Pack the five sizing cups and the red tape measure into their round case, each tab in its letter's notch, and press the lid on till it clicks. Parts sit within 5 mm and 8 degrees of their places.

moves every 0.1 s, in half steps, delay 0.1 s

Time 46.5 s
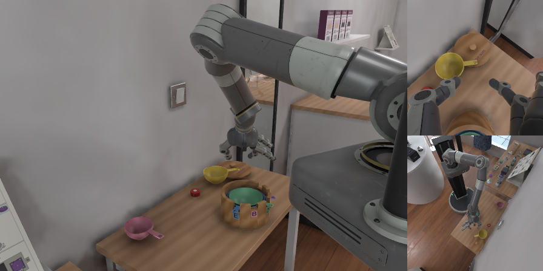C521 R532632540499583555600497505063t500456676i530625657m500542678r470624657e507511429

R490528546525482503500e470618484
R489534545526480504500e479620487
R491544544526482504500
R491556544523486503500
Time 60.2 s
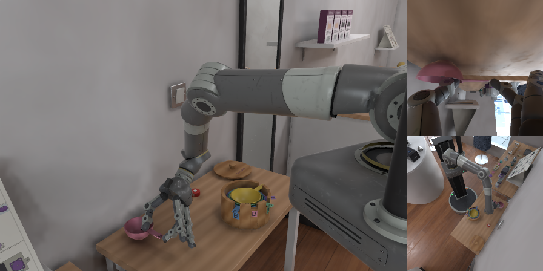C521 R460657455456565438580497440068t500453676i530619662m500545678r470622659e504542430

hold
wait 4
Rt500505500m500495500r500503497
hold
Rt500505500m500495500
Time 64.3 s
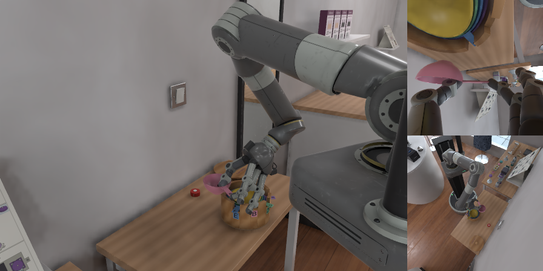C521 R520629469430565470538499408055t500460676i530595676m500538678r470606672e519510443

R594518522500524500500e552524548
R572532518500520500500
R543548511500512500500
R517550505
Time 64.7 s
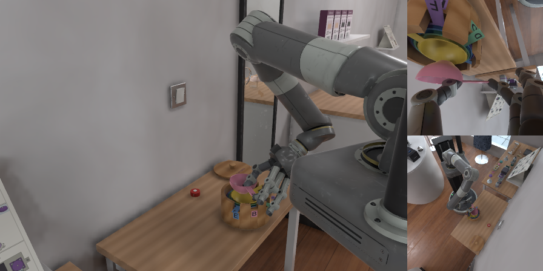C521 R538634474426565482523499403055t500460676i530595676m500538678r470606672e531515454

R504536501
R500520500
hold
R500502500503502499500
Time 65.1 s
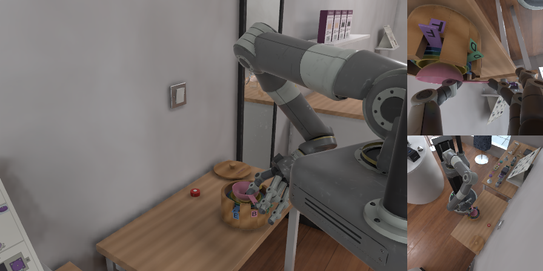C521 R539641475426565482522499402055t500460676i530595676m500538678r470606672e533521457

hold
R500498500500500500500
hold
hold
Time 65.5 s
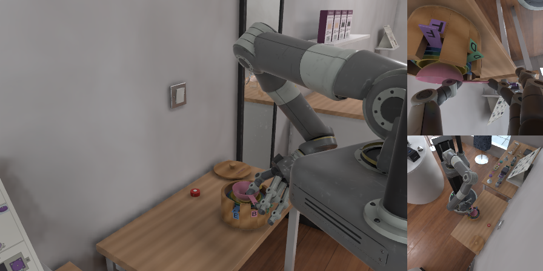C521 R539641475426565483521499402055t500460676i530595676m500538678r470606672e533521457

hold
R500506500
R501514498498500499500
R500520500
R500522500498500499500
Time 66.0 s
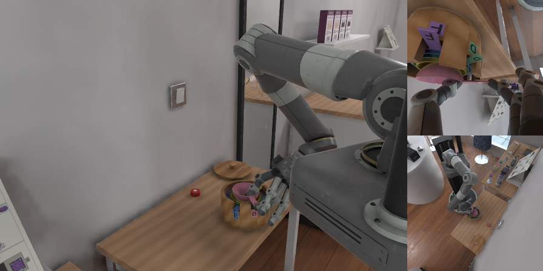C521 R539643475426565483521499402055t500460676i530595676m500538678r470606672e533523457

R502518501
R502512501
hold
hold
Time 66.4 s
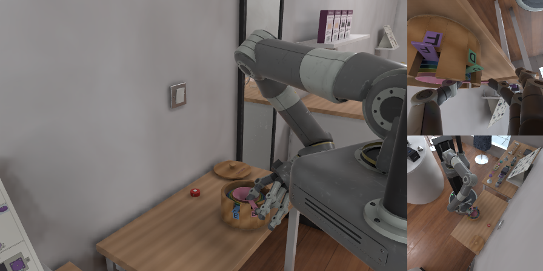C521 R539647475426565482521497402055t500460676i530595676m500538678r470606672e534526458

hold
hold
R500500500
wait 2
Rt500505499m500492499
R500502500t500499500m500499500r500501500
Rt500498500m500501500
R500500500t500497500m500502500
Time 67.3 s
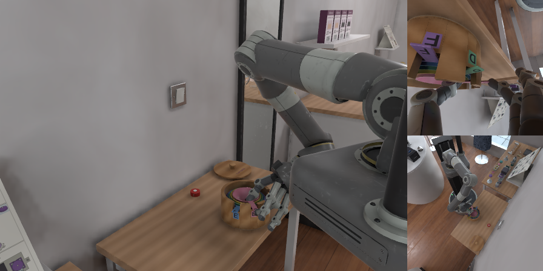C521 R539647475426565482521498402058t500458676i530595676m500539678r470606672e534526458

R500496500t500497500m500503500r500500501
R500492500r500500501e491496494
R500482500i500507497r500503498
R501468498i500516491r500508495
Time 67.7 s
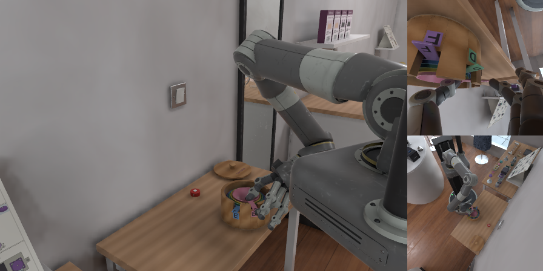C521 R539646475426565482521498402063t500456676i530595676m500542678r470605672e533526458

R500442500501498498500i500517490r500510493
R497420501500494496500i500516489r500507495
R495414502503486488500i500513490r500505496e461432457
R491420507506478481500i500510492r500505496e446442442
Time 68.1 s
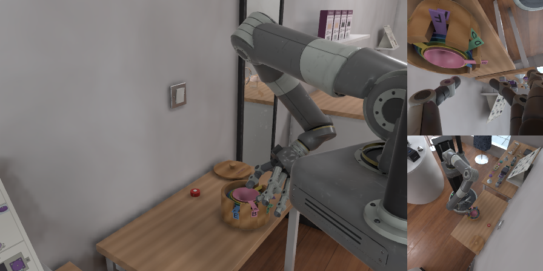C521 R539632475429567481524498403064t500455676i530615664m500542678r470615665e531515454

R480432518506472479500i500507495r500505496e444456439
R472444528506472479500i500504497e449472443
R463460539509472478500r500505496
R454476544511472478500r500505495
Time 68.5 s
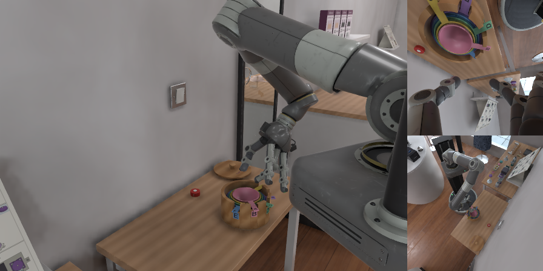C521 R535618479446579472543498410064t500455676i530624658m500542678r470620662e519505441

R451490547510472480500i500503497r500505496
R450498549512472481500r500505496
R452502550514474480500r500504496e463532468
R451502547516474481500r500501499e464536471
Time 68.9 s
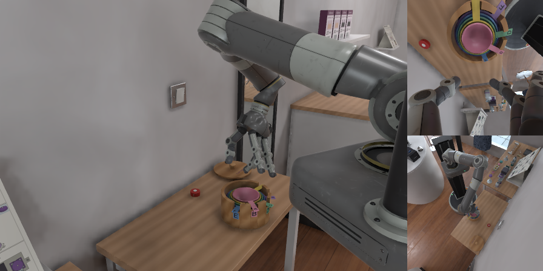C521 R524616490465589470561497421064t500455676i530622660m500542678r470624658e511507433

R449502547517474483500r500502498e470532473
R451502547517474483500e473536476
R454504546517474483500
R454504546519474486500
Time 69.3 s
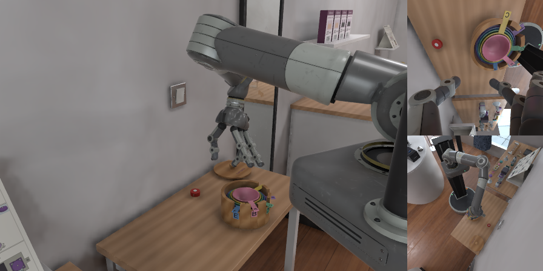C521 R514616501484596476576496435064t500455676i530622659m500542678r470623659e505515427

R454504546520474487500
R456504547522474487500
R454508546522472489500
R454514544522472489500
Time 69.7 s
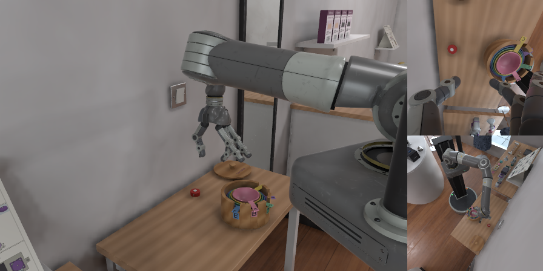C521 R504617511498599488587497452064t500455676i530622659m500542678r470623659e501523424

R458524541523474490500
R462534537524474492500
R469546531524474494500
R477556525524474494500e484568466
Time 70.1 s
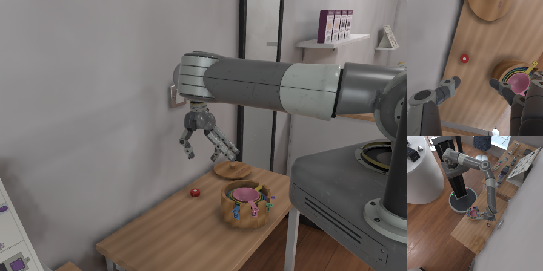C521 R494623520505600505596496471064t500455676i530622659m500542678r470623659e498533421

R484560519526474495500e482574454
R489564513526474495500
R490568509525472497500
R492570510526474500500
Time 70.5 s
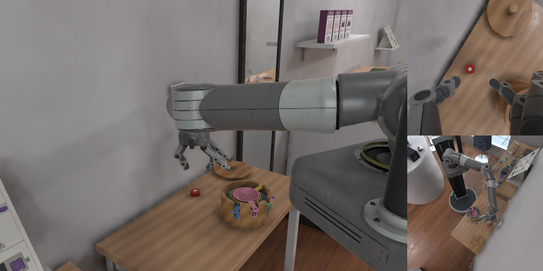C521 R490637524506597524599496491064t500455676i530622659m500542678r470623659e495547413

R493572512522480500500
R493570512514486501500
R496554511508492501500
R499534508
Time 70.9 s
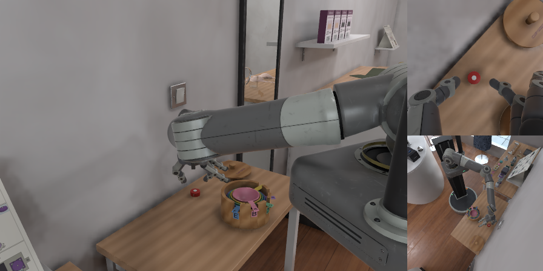C521 R487652527502593536600496505064t500455676i530622659m500542678r470623659e496561407

R501516503
hold
hold
hold
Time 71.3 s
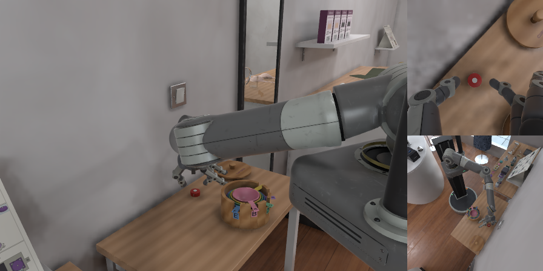C521 R487655528502593537600496505064t500455676i530622659m500542678r470623659e497564408

hold
R502510501t500505500i500503498m500495500r500502498e500494504
R502522501e502494507
R501530503t500505500m500495500e504500510
R501530503t500501500e506504507
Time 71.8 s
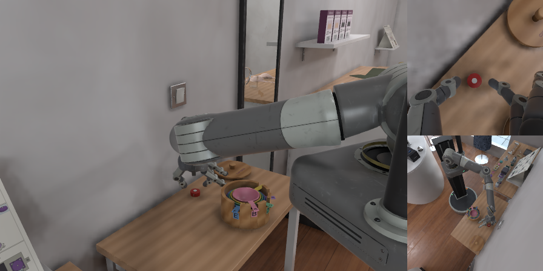C521 R487658528502593537600496505058t500458676i530623658m500539678r470622659e497563408

R500524500t500505499i500498502m500493498r500501499
R501514498t500502500i500500501m500497499r500503497
R501506498t500506499i500497503m500492498r500501499
R500502500t500501500i500501499m500502501r500505496
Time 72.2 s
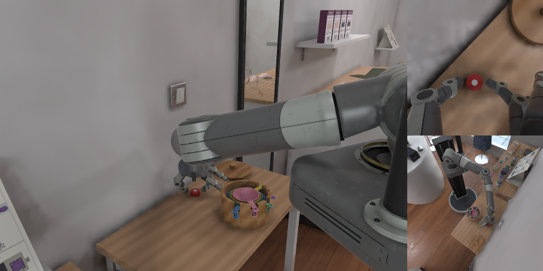C521 R488663528502593537600496505049t500462675i530624658m500534677r470621660e498565410

hold
Rr500503497
hold
Ri500503497
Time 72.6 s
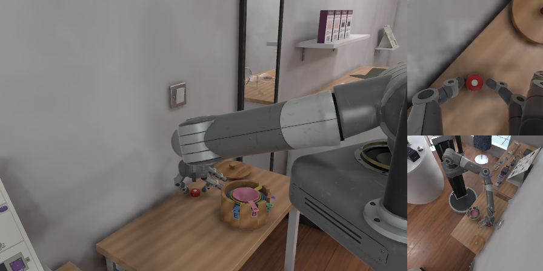C521 R488663528502593537600496505048t500463675i530623659m500535678r470624657e498565410

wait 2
Rt500504500i500502498m500495500
hold
Rt500504500m500495500
Rt500504500m500495500
Rt500504500m500495500
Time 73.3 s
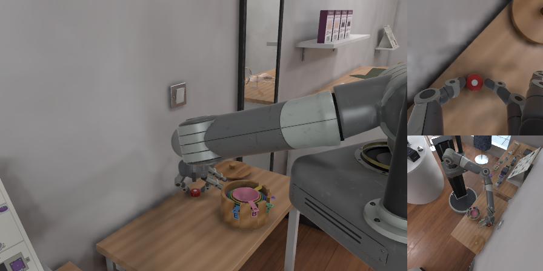C521 R488663528502593537600496505040t500467675i530622660m500530678r470624657e498565410

Rt500504501m500495500
Rt500499501m500499500
Rt500502499i500502498m500495498r500498501
Rt500505498i500498502m500491497r500493506
Ri500494505r500492506
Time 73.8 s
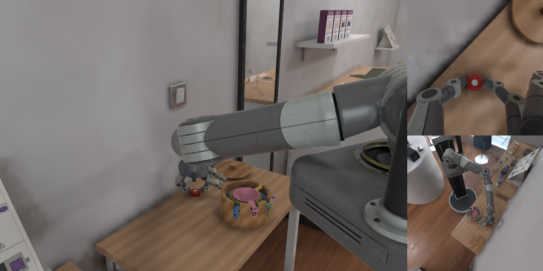C521 R488663528502593537600496505035t500469676i530621660m500527678r470624658e498565410

Rt500506499i500492506m500492498r500492506
R500500500i500492506r500492506
Ri500493505r500492505
Ri500493505r500492505
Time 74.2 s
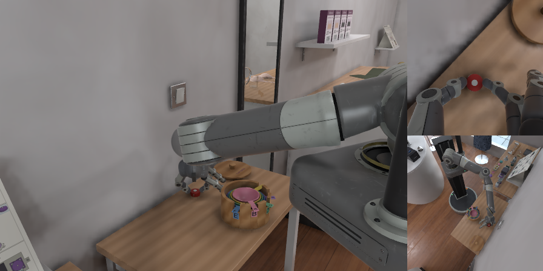C521 R487663528502593537600496505033t500470676i530613667m500526678r470614665e498565410

Rr500492505
R500496500i500497502r500492504
R501486498i500500499r500492504
R507466494i500501499r500493504
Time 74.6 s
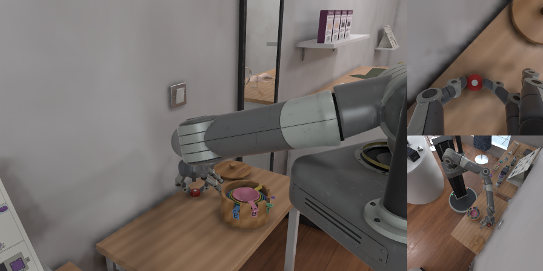C521 R487663528502593537600496505033t500470676i530607671m500526678r470604671e498564410

R516444487i500498501
R524428482i500494503r500495503
R529418475500500500500
R537414472e479454461
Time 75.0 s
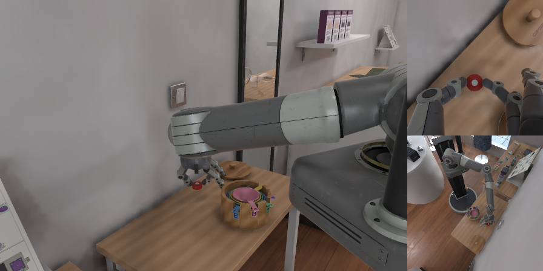C521 R491652525501593538600497505033t500470676i530604672m500526678r470597675e494557405

R544418466i500496502e481454460
R554432457
R563452450t500505498i500496502
R572472443
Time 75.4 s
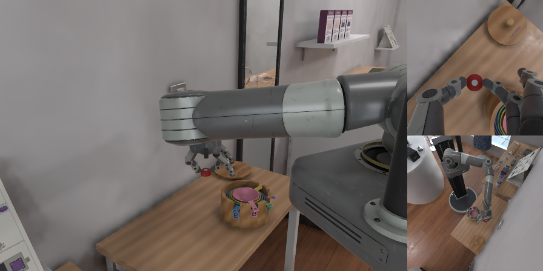C521 R500634518501592538600497505033t500470676i530599675m500526678r470595676e490546396

R578488438501502498500e492490456
R579498437e494498457
R579500437498502499500e495496468
R576508440e497500475
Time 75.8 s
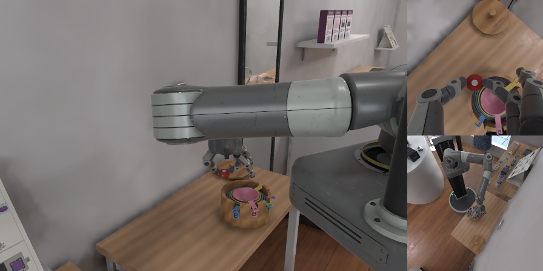C521 R517630504501592539600497504033t500470675i530596676m500526678r470595676e488543386

R569526446e499516480
R550542460
R528552479
R512548492
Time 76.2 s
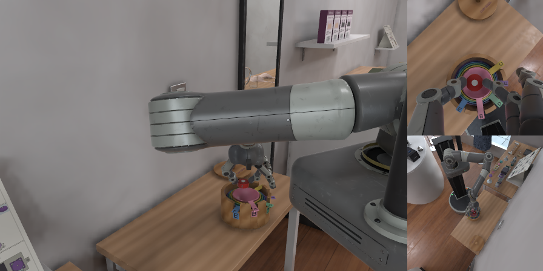C521 R532635493501592538600497504033t500470675i530596676m500526678r470595676e488546382

R503534497
R500516500
R498506499
R500502500
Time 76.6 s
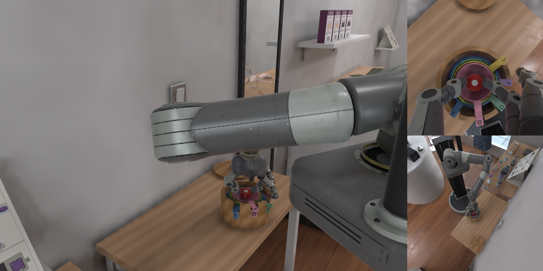C521 R533643492502593538600497504033t500470675i530596676m500526678r470595676e488550382

hold
hold
hold
R500504500
R500508500
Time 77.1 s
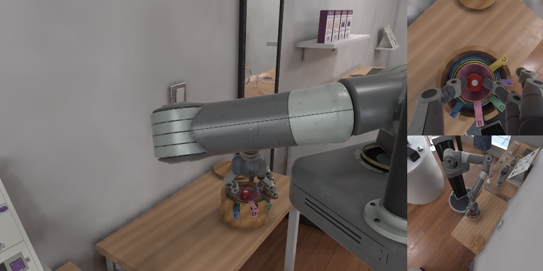C521 R533643492502593538600497504033t500470675i530596676m500526678r470595676e488550382

R502510501
R502508501
hold
R501500498
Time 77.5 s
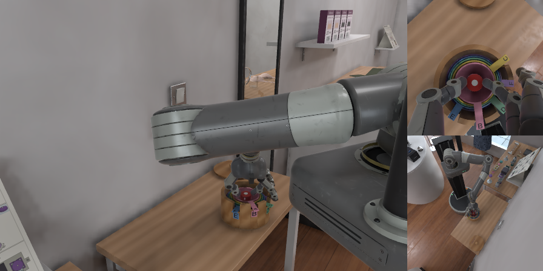C521 R533645492502593538600497504033t500470675i530596676m500526678r470595676e489551382

hold
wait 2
Rt500503499i500499500m500496499
R500498500t500501500i500501500m500499500
R500496500t500498500i500501500m500501500
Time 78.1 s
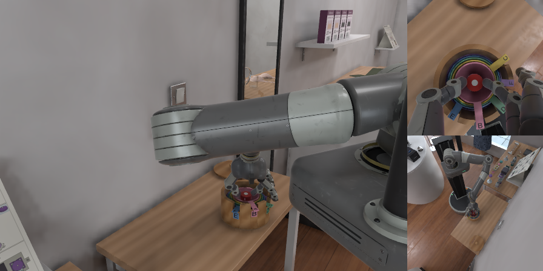C521 R533645492502593538600497504034t500470675i530596676m500527678r470595676e489551382

R500494500t500497500m500502500
Ri500499500
Rt500499500i500503498m500502500r500504498
Ri500515491m500502500r500516491
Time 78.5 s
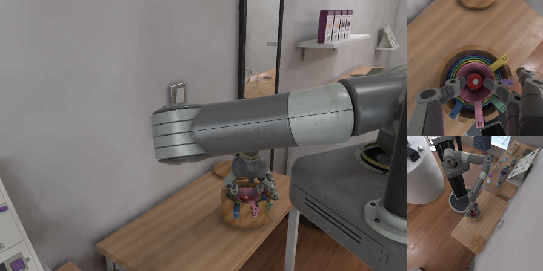C521 R533645492502593538600497504038t500467675i530596676m500529678r470595676e488551382

Ri500517490r500520489
Ri500518488r500520488
Ri500514489m500501500r500514490
Ri500510492r500508493
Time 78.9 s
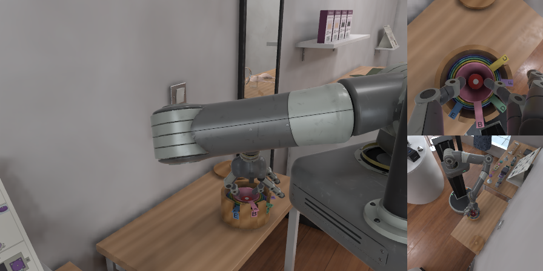C521 R533645492502593538600497504040t500467675i530616664m500530678r470618663e488551382

Ri500506495
R502498501t500499500m500501500r500504496
R502486501i500502499
R501470503
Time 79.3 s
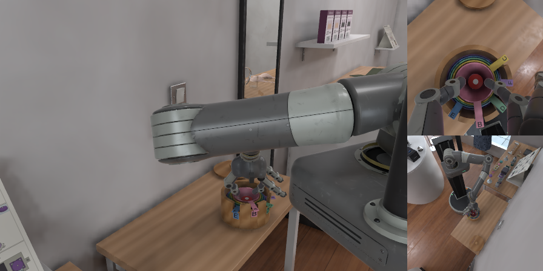C521 R534644492502593538600497504041t500467675i530624658m500531678r470620661e488551382

R499446514502500501500
R498432533504498500500e499470514
R499448562507496498500e503496531
R498472587513494501500
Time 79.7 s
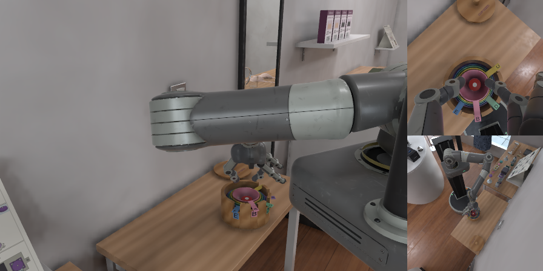C521 R533632497501592540600497505042t500466675i530625657m500532678r470620661e488545384

R497492600516494502500
R498500603517492500500
R496504602519492501500
R496504602521492502500
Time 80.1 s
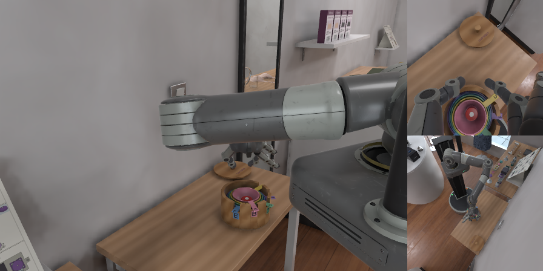C521 R532630519499587550599496510042t500466675i530625657m500532678r470620661e490550396

R496504602521492502500e525548551
R497506600519492501500
R499506601521492502500
R498506603520492504500
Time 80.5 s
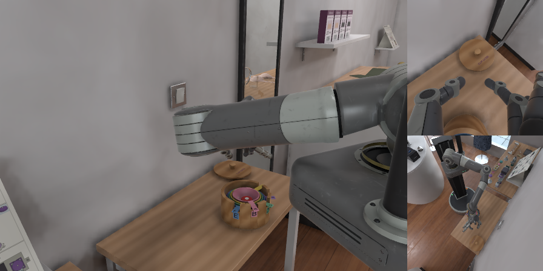C521 R531631542495579561599495515042t500466675i530625657m500532678r470620661e496558409

R497516600520492504500
R497528595520492504500e544540556
R498548587520492504500e548536553
R498564575520492504500e548530551
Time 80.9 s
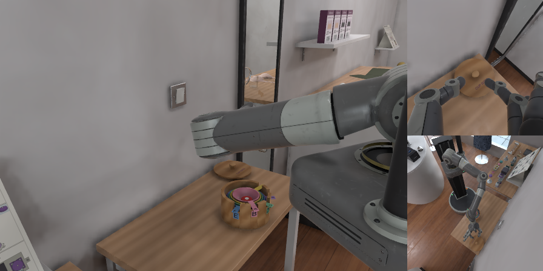C521 R529635564489570570598495521042t500466675i530625657m500532678r470620661e504566423

R500574554516494504500e544524546
R500570539511498504500e539520537
R499552523e528514526
R500532511e517508517
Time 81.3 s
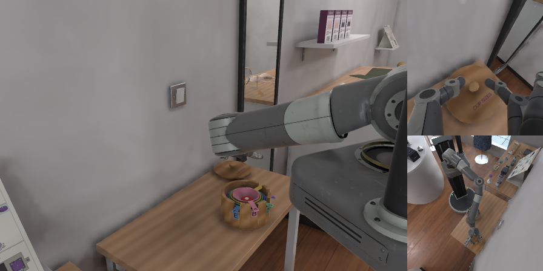C521 R529650576485563576597495524042t500466675i530625657m500532678r470620661e514571434

R499516504e508504507
Re502502501
hold
hold
hold
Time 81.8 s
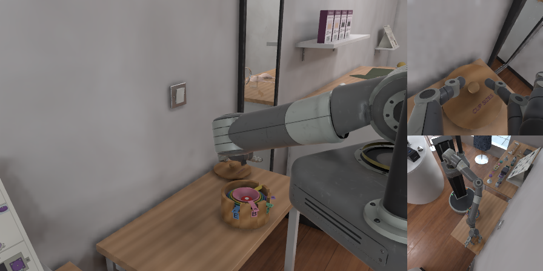C521 R529653577485563576597495524042t500466675i530625657m500532678r470620661e517572436

R500510500e503500503
R500522500500498500500e509502506
R500530500e512508507
R503532499e512508507
R503524499e509502506
